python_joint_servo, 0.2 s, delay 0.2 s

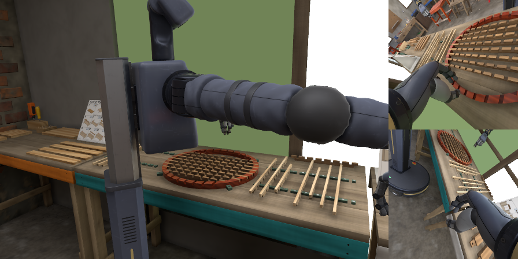R joints 87 76 -101 68 131 -84 -104, 451 -497 915, 0 0 -100, 0 100 0, 24, tips 15 27 124, 23 67 126, 6 67 126, -10 40 66, -21 39 59. L joints 79 77 -90 87 126 -74 -89, 449 401 914, 0 0 -100, 0 100 0, 24, tips 14 -27 124, 24 -66 126, 6 -66 125, -9 -40 66, -22 -39 59. Torso joints 691. Base. Camera -155 -886 1269, 31 92 -23, 94 -33 -4
right.servo_j([1.513, 1.321, -1.765, 1.190, 2.295, -1.464, -1.823])
right.gripper.move(0.024)
right.move_thumb(0.015, 0.027, 0.124)
right.move_index(0.023, 0.067, 0.126)
right.move_middle(0.006, 0.067, 0.126)
right.move_ring(-0.010, 0.040, 0.066)
right.move_little(-0.021, 0.039, 0.059)
left.servo_j([1.370, 1.344, -1.579, 1.525, 2.199, -1.295, -1.551])
left.gripper.move(0.024)
left.move_thumb(0.014, -0.027, 0.124)
left.move_index(0.024, -0.066, 0.126)
left.move_middle(0.006, -0.066, 0.125)
left.move_ring(-0.009, -0.040, 0.066)
left.move_little(-0.022, -0.039, 0.059)
torso.move(0.691)
base.move(0.000, 0.000, 0.000)

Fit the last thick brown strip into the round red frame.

right.gripper.move(0.025)
right.move_thumb(0.015, 0.027, 0.125)
right.move_index(0.023, 0.066, 0.126)
right.move_ring(-0.010, 0.040, 0.065)
left.servo_j([1.370, 1.347, -1.579, 1.528, 2.199, -1.295, -1.552])
left.move_thumb(0.015, -0.027, 0.124)
left.move_index(0.024, -0.067, 0.126)
left.move_little(-0.021, -0.039, 0.059)
base.move(0.000, 0.000, 0.248)
